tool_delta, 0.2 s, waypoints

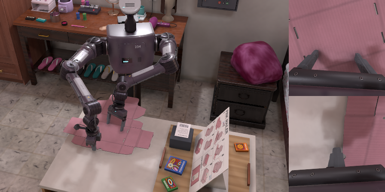R -269 1423 1286, -1 100 -1, 15 1 99, 0. L -165 1433 1478, -18 95 -25, -81 0 59, 96. Base. Camera 1450, 1 63 78, 100 -1 0

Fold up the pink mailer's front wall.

R499502513500500499501 L497499512500499499501 B500500500
